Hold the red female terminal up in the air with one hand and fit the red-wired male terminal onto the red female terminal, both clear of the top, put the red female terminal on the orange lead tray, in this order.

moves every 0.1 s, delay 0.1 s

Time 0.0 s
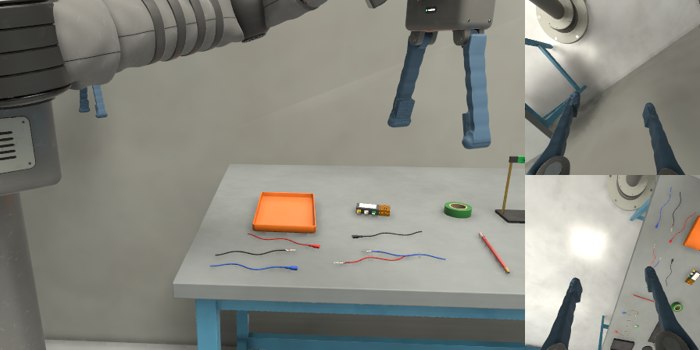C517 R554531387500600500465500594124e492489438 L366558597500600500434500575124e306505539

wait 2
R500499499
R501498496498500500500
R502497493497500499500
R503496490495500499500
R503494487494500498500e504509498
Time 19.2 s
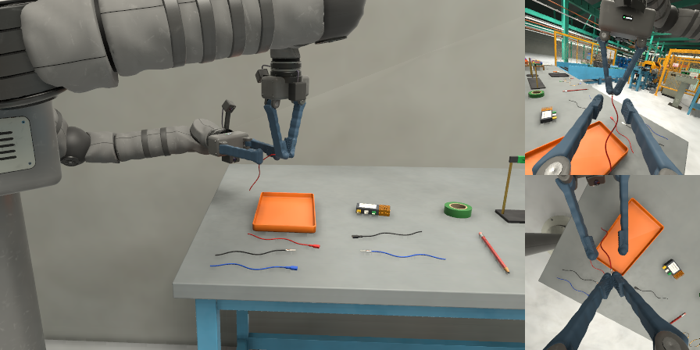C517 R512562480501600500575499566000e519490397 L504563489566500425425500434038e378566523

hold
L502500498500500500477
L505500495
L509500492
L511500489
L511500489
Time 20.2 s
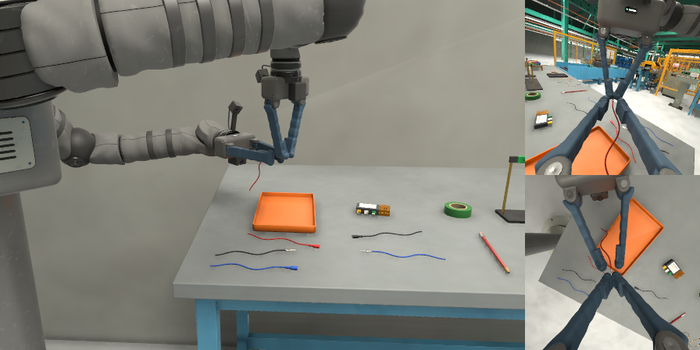C517 R512562480501600500575499566000e519490397 L508563485566500425425500434015e383566521

hold
hold
L500500500500500500485
hold
hold
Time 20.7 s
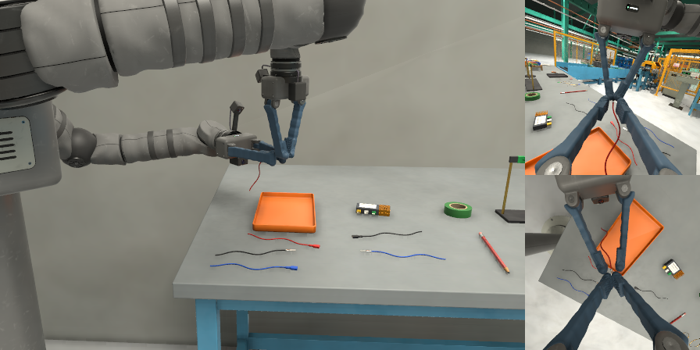C517 R512562480501600500575499566000e519490397 L509563484566500425425500434015e383566520

hold
hold
hold
hold
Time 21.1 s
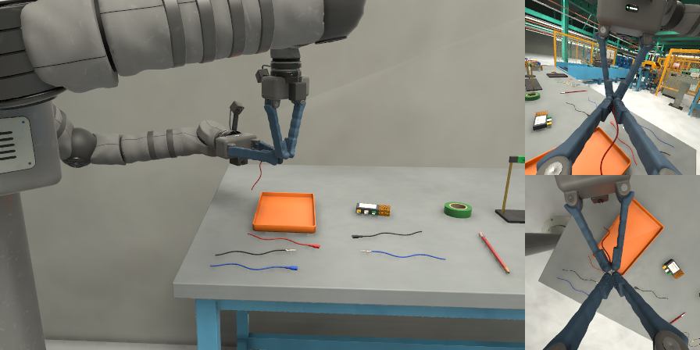C517 R512562480501600500575499566000e519490397 L509563484566500425425500434000e383566520

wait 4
R499500501500500500514
hold
hold
R500500500 L501500499
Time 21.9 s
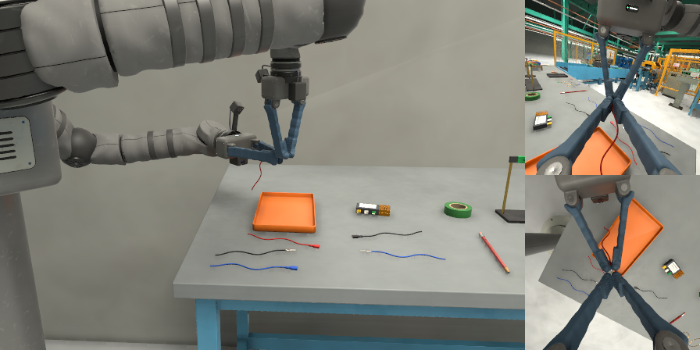C517 R512562480501600500575499566000e519490397 L509563484566500425425500434000e383566520

hold
hold
R501500499
R507498492500501500500
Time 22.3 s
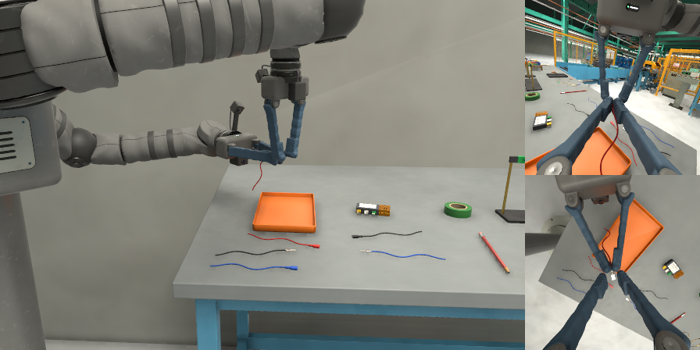C517 R512562480501600500575499566020e519490397 L509563484566500425425500434000e383566520

R514496484500504500500
R518496478500516500500
R517497476500528500500
R513499479500538501500
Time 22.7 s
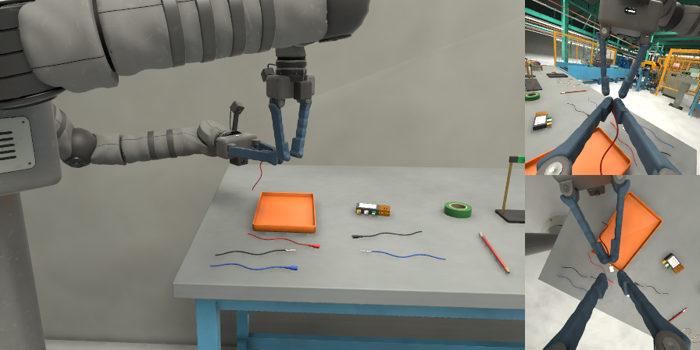C517 R515561476501600500579499562020e520489393 L509563484566500425425500434000e383566520

R510501483500542501500
R508502486500543500500
R506502488500543500500
R506502488500543500500
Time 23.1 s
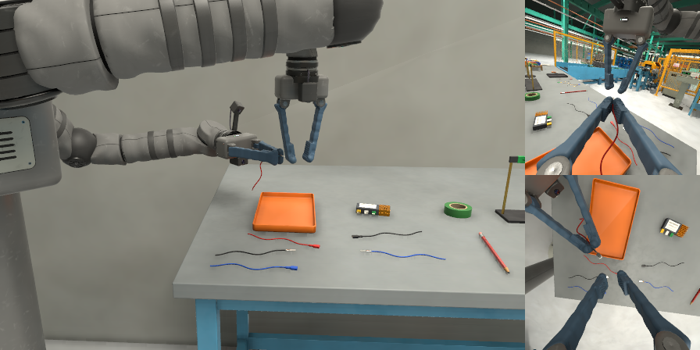C517 R519561470500600500598500521020e522491386 L509563484566500425425500434000e383566520

R505502488500543500500
R505502489500543500500
R504502490500543500500
R504503490500543500500
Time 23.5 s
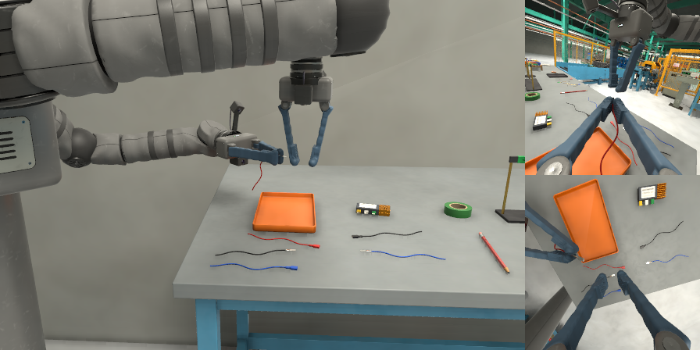C517 R521562466500600501596500471020e523494382 L509563484566500425425500434000e383566520

R505504490500543500500
R504505490500543500500
R504505490500543500500
R504506490500543500500
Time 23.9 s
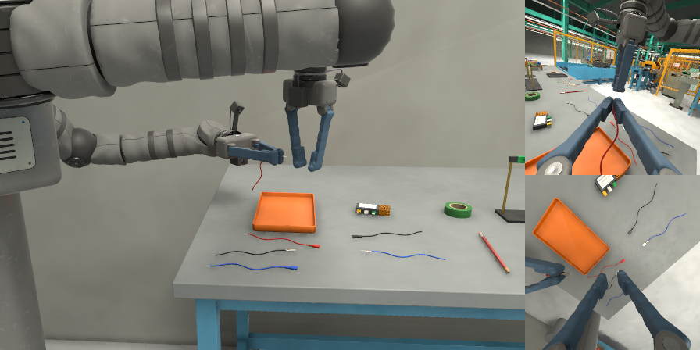C517 R522563463501600501570500429020e524497379 L509563484566500425425500434000e383566520

R504508490500543500500
R504510490500544500500
R504514490500544501500
R505521490500543500500
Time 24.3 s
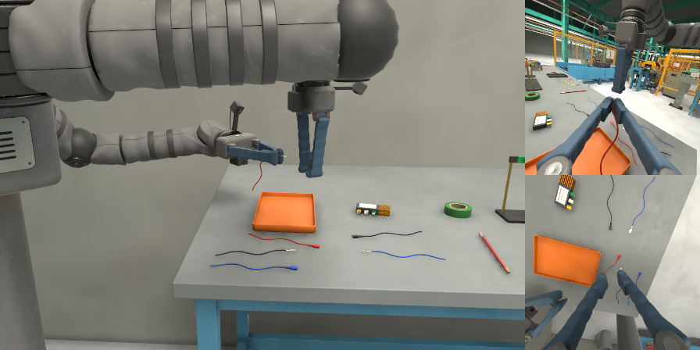C517 R524565459501600500527500404020e524501376 L509563484566500425425500434000e383566520

R504531490500542500500
R503546492500534500500
R503558494500525500500
R502559497500514500500
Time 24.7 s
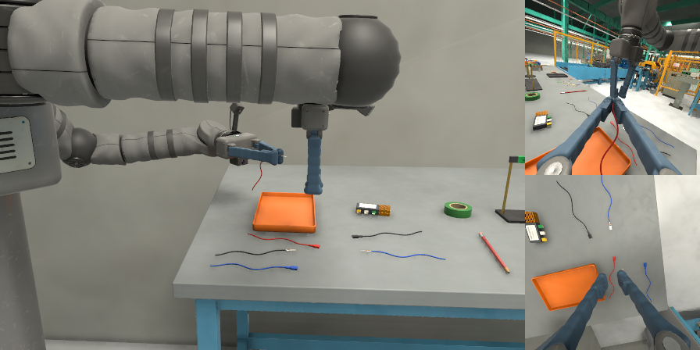C517 R525575456501600500480500402020e524508372 L509563484566500425425500434000e383566520

R501552499
R500539500
R500528500
R500516500
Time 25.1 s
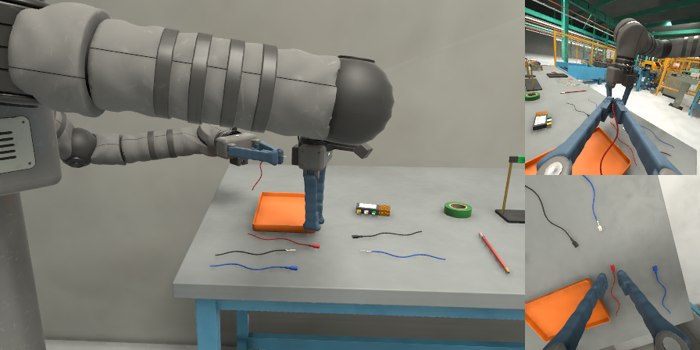C517 R525593455500600500468500405020e523519373 L509563484566500425425500434000e383566520

hold
hold
hold
R500502499
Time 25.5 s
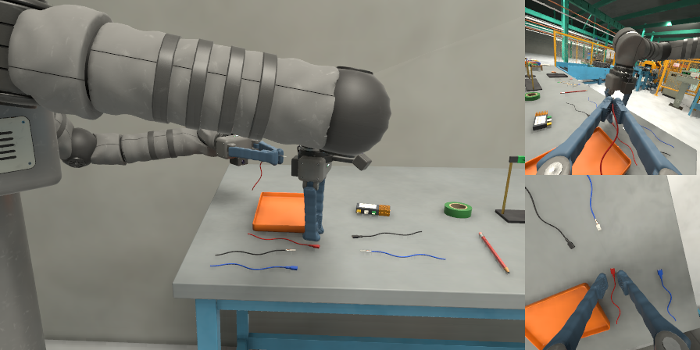C517 R525597455500600500468500405020e523521373 L509563484566500425425500434000e383566520

R500505499
R500510498
R500513498
R500513499
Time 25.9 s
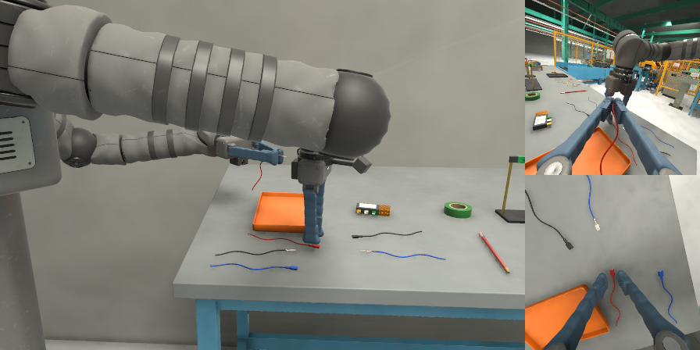C517 R525599455500600500468500405020e523521372 L509563484566500425425500434000e383566520

R501511500
R500508500
R500506500
hold
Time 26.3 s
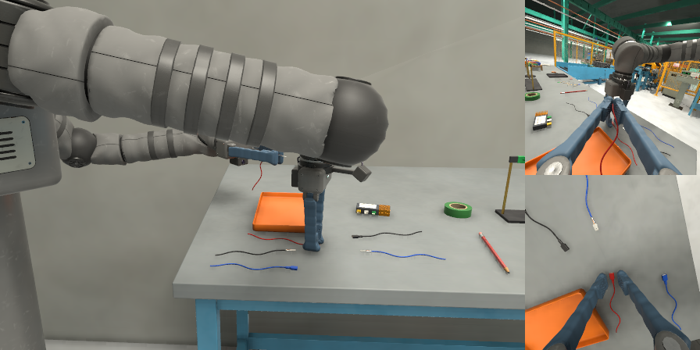C517 R526602455500600500468500405020e522523372 L509563484566500425425500434000e383566520

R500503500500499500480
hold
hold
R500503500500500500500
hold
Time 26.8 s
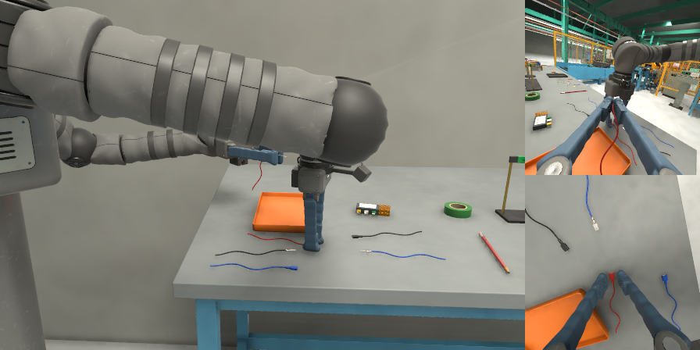C517 R526602455500600500468500405014e522524372 L509563484566500425425500434000e383566520

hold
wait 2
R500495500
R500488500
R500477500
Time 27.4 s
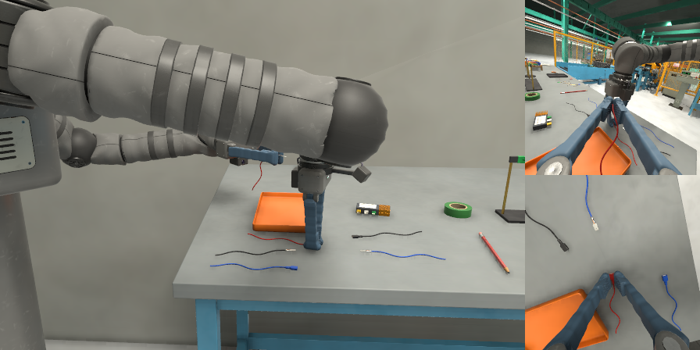C517 R526602455501600500468500405007e522524372 L509563484566500425425500434000e383566520

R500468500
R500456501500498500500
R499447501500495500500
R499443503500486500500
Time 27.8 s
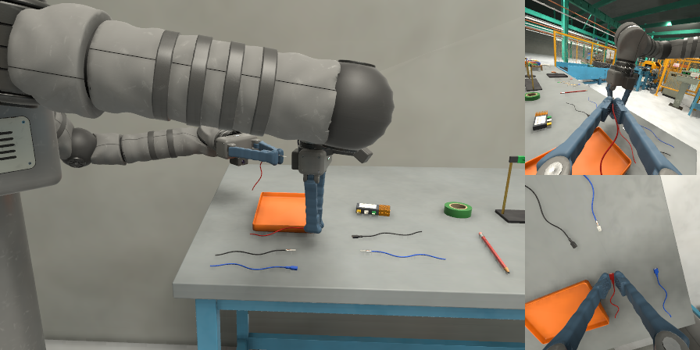C517 R526591455501600501469501405008e523519371 L509563484566500425425500434000e383566520

R498445505500477501500
R499456506500468501500
R498467508501464500500
R498478508501462500500
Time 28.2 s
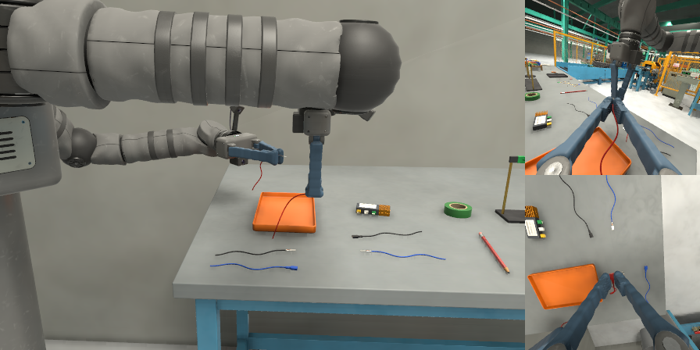C517 R525573456500600501496501400007e524508372 L509563484566500425425500434000e383566520

R498484508501461500500
R498488508501461501500
R498490508501461501500
R498492508501461501500
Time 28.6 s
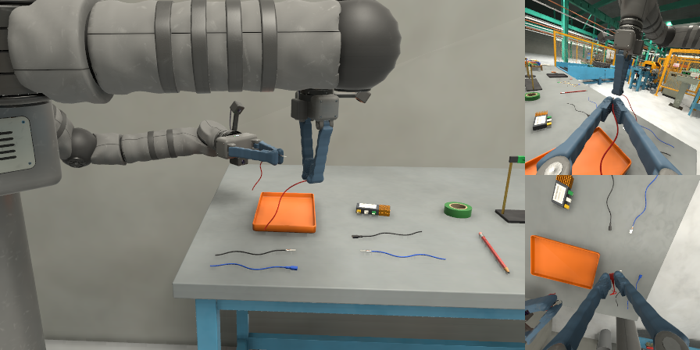C517 R524568459499600502540502408007e524503374 L509563484566500425425500434000e383566520

R498493508501461500500
R498495508501461500500
R498496508501460501500
R498497508501460501500
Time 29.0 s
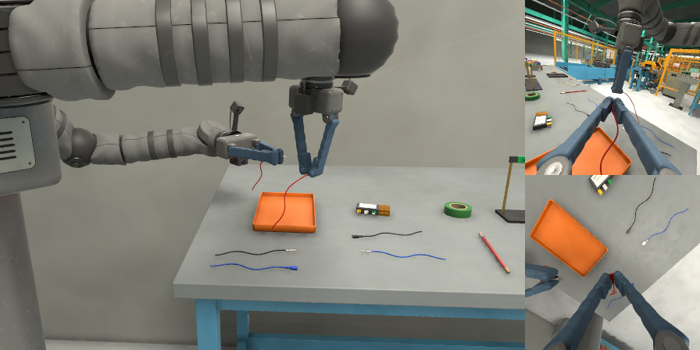C517 R524566462498600503576503435007e524499376 L509563484566500425425500434000e383566520

R498497508501461501500
R498496508501461501500
R498497508500461501500
R498497508500461501500
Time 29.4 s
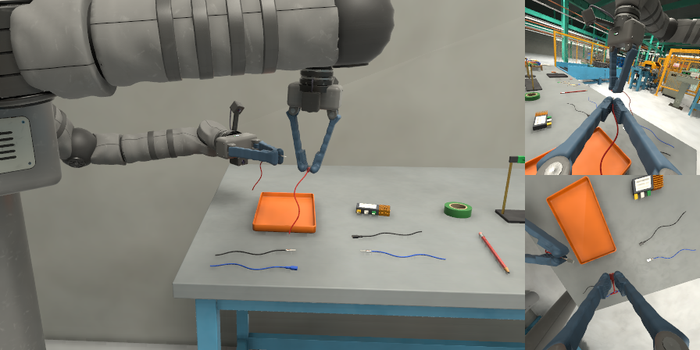C517 R523565464495600502597505475007e524497380 L509563484566500425425500434000e383566520

R497497509500460501500
R497497509500461501500
R496497510500461502500
R496496511499461501500
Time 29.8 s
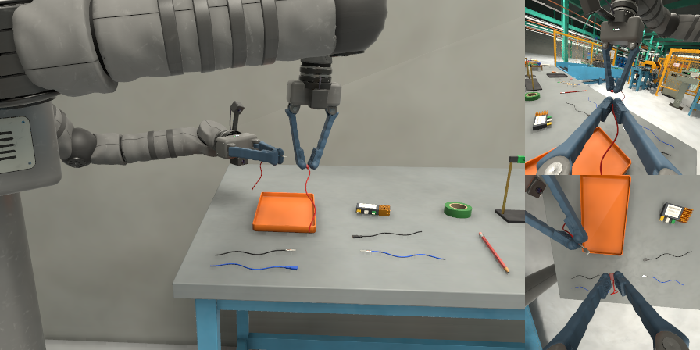C517 R522564467494600499598506521007e523494384 L509563484566500425425500434000e383566520

R494496511499461501500
R492497513499465501500
R490498514500472501500
R489499514500482501500
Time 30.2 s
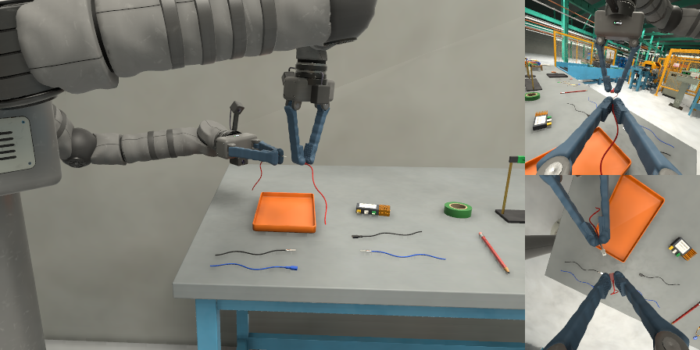C517 R520562471494600495580508560007e521490391 L509563484566500425425500434000e383566520

R488500513500490500500
R490500511
R493500508
hold
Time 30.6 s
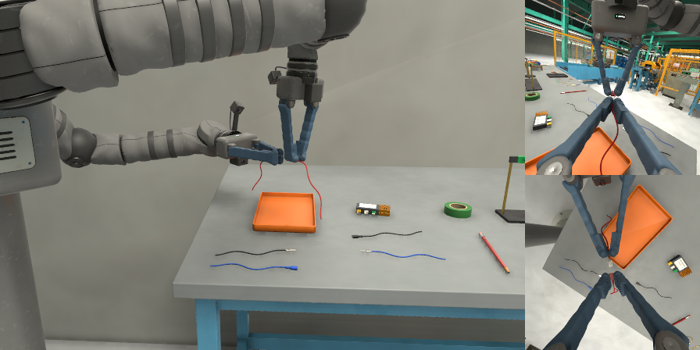C517 R516562476494600494572508569007e520489396 L509563484566500425425500434000e383566520

hold
hold
hold
hold
L501500499
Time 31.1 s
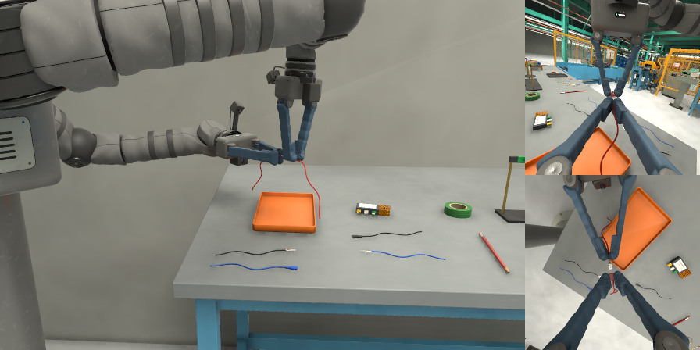C517 R516562476494600494572508569007e519489397 L509563484566500425425500434000e383566520

L502500497
L503501496
L503501496
L503501496
L503500497
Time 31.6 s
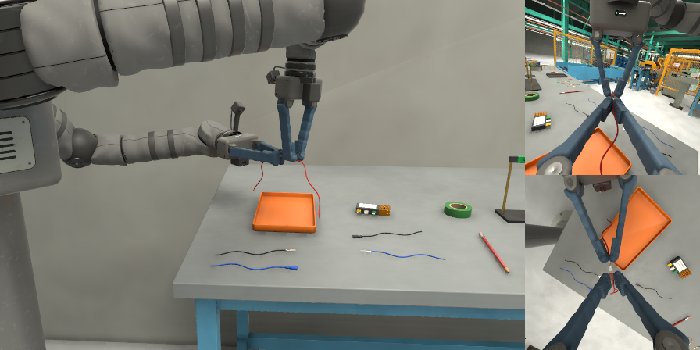C517 R516562476494600494572508569007e519489397 L510563483566500425425500434000e384566520

L503500497
L502500498
L502500497
L503500496
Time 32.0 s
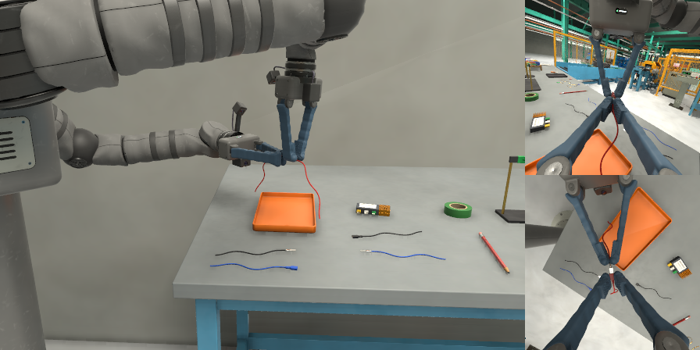C517 R516562476494600494572508569007e519489397 L511563482566500425425500434000e385566519

L503500496
R499500501 L504500496
hold
hold
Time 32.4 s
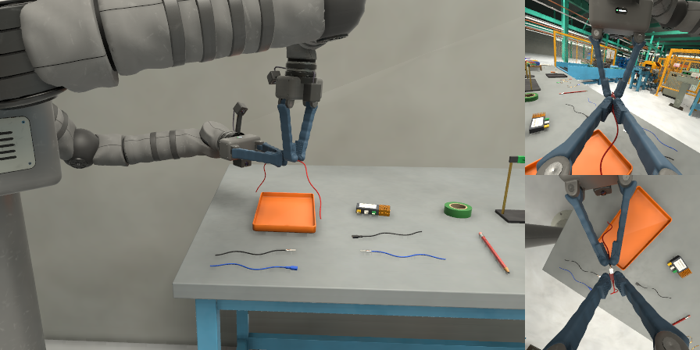C517 R516562476494600494572508569007e519489397 L511563482566500425425500434000e385566519

hold
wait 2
R497499502 L503499495
L504499492
R496499501 L505499490
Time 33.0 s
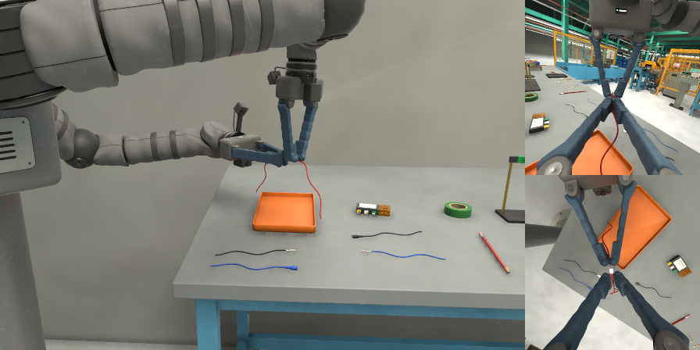C517 R517562476494600494572508569007e519489397 L511563481566500425425500434000e386566519

L506500490
L505500491
L505500492
hold
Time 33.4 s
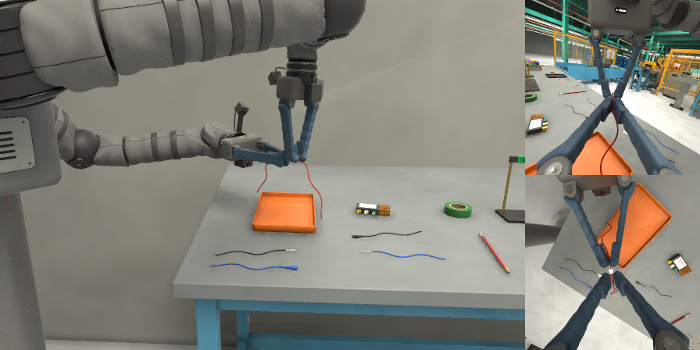C517 R517562475495600494572508568007e519489396 L512563480566500425425500434000e386567518

R494498504 L504500493500500500500
hold
hold
hold
hold
